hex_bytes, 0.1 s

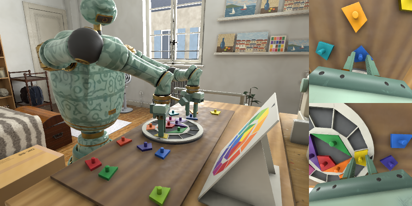R 28 304 683, 0 100 0, -23 0 -97, 30. L 189 312 918, -1 100 0, 77 0 -64, 32. Base. Camera 1143, 0 26 96, 100 1 0

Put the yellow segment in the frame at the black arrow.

8008008007FC80080BA72800800800800800800FFF800800800
